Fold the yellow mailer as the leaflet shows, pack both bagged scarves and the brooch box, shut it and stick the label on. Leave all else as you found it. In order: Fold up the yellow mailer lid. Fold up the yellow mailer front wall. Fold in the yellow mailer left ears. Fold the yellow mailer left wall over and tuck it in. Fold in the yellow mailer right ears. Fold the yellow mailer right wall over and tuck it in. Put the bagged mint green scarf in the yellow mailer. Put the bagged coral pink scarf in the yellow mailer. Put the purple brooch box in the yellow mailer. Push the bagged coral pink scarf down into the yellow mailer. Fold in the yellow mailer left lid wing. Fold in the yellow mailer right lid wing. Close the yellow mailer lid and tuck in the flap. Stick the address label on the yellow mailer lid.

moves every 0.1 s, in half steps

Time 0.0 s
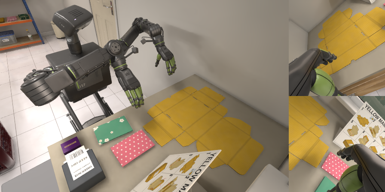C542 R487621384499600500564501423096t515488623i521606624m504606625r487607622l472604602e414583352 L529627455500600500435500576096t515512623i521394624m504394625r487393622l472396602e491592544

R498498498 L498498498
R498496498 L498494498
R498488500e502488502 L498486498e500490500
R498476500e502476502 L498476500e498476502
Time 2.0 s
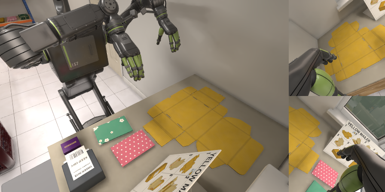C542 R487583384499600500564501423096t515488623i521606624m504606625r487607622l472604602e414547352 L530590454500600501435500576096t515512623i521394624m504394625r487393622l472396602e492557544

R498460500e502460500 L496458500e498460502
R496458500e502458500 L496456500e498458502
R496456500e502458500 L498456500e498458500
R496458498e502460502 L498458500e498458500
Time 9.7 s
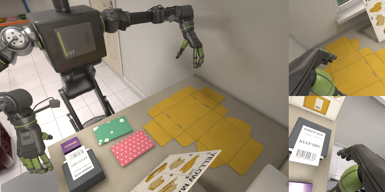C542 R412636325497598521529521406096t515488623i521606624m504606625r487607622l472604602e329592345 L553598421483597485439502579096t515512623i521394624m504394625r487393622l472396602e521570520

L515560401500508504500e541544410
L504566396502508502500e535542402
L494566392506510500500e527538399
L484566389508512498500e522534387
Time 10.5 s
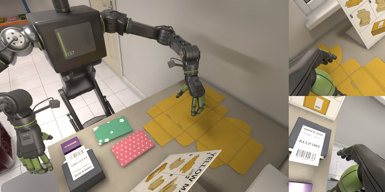C542 R412636325497598521529521407096t515488623i521606624m504606625r487607622l472604602e329592345 L546626374483599500454492589096t515512623i521394624m504394625r487393622l472396602e530584473

L447544403511516485500e480510393
L447536409511516483500e473506398
L446530417509514482500e471498406
L446524425509514482500e467496414
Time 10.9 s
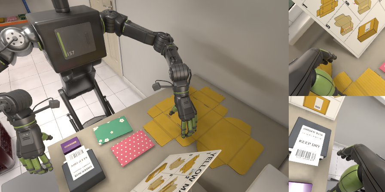C542 R411636325497598521529521407096t515488623i521606624m504606625r487607622l472604602e329592345 L535635354496599510464489593096t515512623i521394624m504394625r487393622l472396602e525585451

L448518433507514480500e464494422
L453512441505514480500
L457508448505512482500
L460504454505512484500
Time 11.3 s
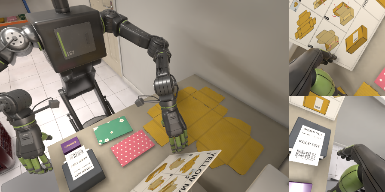C542 R411636325497598521529521407096t515488623i521606624m504606625r487607622l472604602e329592345 L525638341511598515472489595096t515512623i521394624m504394625r487393622l472396602e517584435

L464502462503510484500
L470500470503508486500e472488462
L477498479501506490500
L485494485500504492500
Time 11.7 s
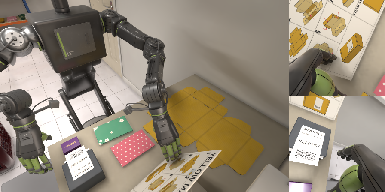C542 R411636325497598521529521407096t515488623i521606624m504606625r487607622l472604602e329592345 L519638334521597516476489597096t515512623i521394624m504394625r487393622l472396602e511582427

L488498491500504494500
hold
hold
hold
hold
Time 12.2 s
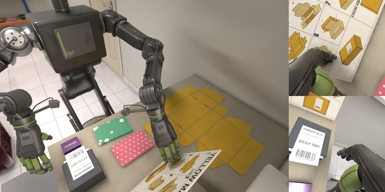C542 R411636325497598521529521407096t515488623i521606624m504606625r487607622l472604602e329592345 L518638333523596516477490597096t515512623i521394624m504394625r487393622l472396602e509582425

hold
R500498502 L500496504
L500494506
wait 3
Lt502499500i500499499
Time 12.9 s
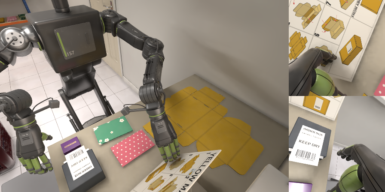C542 R411636325497598521529521407096t515488623i521606624m504606625r487607622l472604602e329592345 L518637333523596516477490597096t515512623i521394624m504394625r487393622l472396602e510582426

Lt527482502i501494497m500494499r500498500
Lt554452492i503477488m500480496r499489496l498497498
Lt556424473i504470481m500466488r497476488l495493495
Lt525412455i504474480m500467484r496472483l491486489
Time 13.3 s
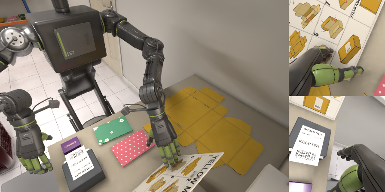C542 R411636325497598521529521407096t515488623i521606624m504606625r487607622l472604602e329592345 L518637333523596516477490597071t577454608i524369610m504367619r486375614l469393601e510582426

Lt488428459m500478486l490484486
Lm500490491r498488490l493489489
Li501495495m500494494r499492492
Lt492495498i501496496m500493493r499494494l499499499
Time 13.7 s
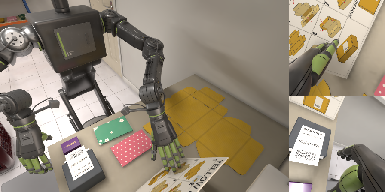C542 R411636325497598521529521407096t515488623i521606624m504606625r487607622l472604602e329592345 L518637333523596516477490597028t558398575i526358598m504351606r483357600l461381590e510582426

Rt502509501i501507497m500512497r499513495l497505497 Lm501493492l499497497
Rt503514502i502506497m500514496r498513495l496504498 Lm501493492
Rt504529504i503506498m501514496r497513494l495503498 Lt501500500m500496496l500500499
Rt503530501i502506497m501514494r497513493l497503497 Lm500500501l500500499
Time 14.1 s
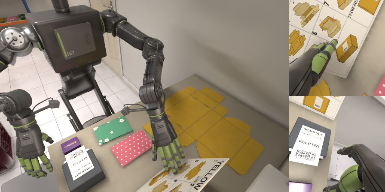C542 R411636325497598521529521407092t518509627i523611622m504621621r485621616l467608600e329592345 L518637333523596516477490597032t557397574i527356597m505343598r482355598l461380589e510582426

Rt503533497m500513494r498512492l498504497 Lt499500500m499503504l500501500
Rt504533493i500505497m500513493r499512492l498505496 Ll499496495
Rt504531489i501508496m500512493r499511491l498506495 Lm500501501
Rt504529485i501509495m500509494r499511491
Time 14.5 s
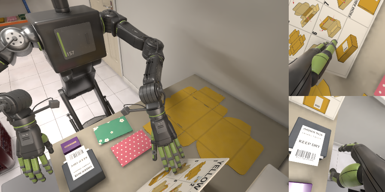C542 R411636325497598521529521407064t523550618i524620618m505638613r483637605l465615594e329592345 L518637333523596516477490597030t555396574i527356597m504346602r482355598l460380588e510582426

Rt504527482i501507495m500507496r499509492l498505495
Rt503523480i500505496m500505497r499506494l498505495
Rt503520480m500504498l498505495
Rt501513484m500504498l499504495
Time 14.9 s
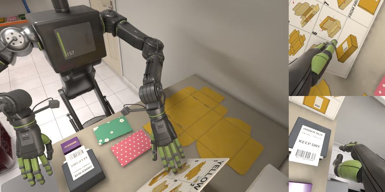C542 R411636325497598521529521407040t528579594i524623616m504645608r482645598l463621588e329592345 L518637333523596516477490597030t555396574i527356597m504346602r482355598l460379588e510582426

Rt498508490i501505496m500504497l499503496
Rt496504495m500504496l499503496 Ll500501501
Ri501505496m500504496 Ll500498497
R500496506t498500500m500503498l499503496
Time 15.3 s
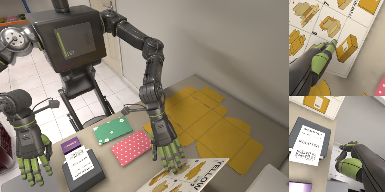C542 R411636325497598521529521407038t525584587i525624615m504651604r482645597l462623586e329592345 L518637333523596516477490597030t555396574i527356597m504346602r482355598l461380589e510582426

Rt499499501i500505496l499503496
R500496504m500502498l499503496
Rt499498502i500505496
Rt499498503
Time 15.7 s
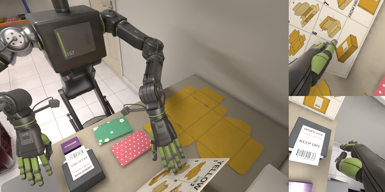C542 R411636325497598521529521407042t524582589i525625614m504653602r482645597l461625583e329592345 L518637333523596516477490597030t555396574i527356597m504346602r482355598l461379588e510582426

Rt498497504i501505497
Rt498496504i501505496 B500500501
Rt498495505i501505496 B501501503
Rt499495506i500505496 B501502505
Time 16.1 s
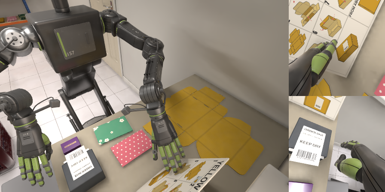C542 R412636325497598521529521407050t521577595i526631610m504653602r482645597l461625583e330592344 L519637334523596516477490597030t555396574i527356597m504346602r482355598l461379588e510582426

Rt499496505i500506495 B502503507
Rt499497505i500504496 B503504509
Rt499497504i501504496 B503505511
Rt499498503i501504495 B503505513
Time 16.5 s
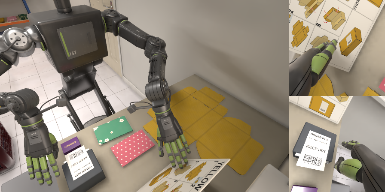C542 R418636326496598521532521408056t520573601i526635606m504653602r482645597l461625583e335592343 L525637338522596516474490596030t555396574i527356597m505346602r482355598l461379588e512582429

Rt499499503i501504495 Lm499500500 B504506514
Rt500499502i500504495 B504506515
Rt500499502i500504495 B504507516
Rt500499502 B504507517
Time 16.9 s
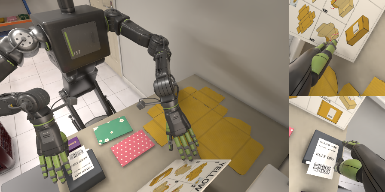C542 R428636327496598521537521409058t520572603i526637605m504653602r482645597l461625583e343592340 L534637344522596517469490595030t555396574i527356597m504346602r482355598l461379588e517582435

Rt500500502 B504507517
Ri501504495 B504507517
Rt500500501 L498498502 B504507516
Rt500500502 Ll500501501 B504506516
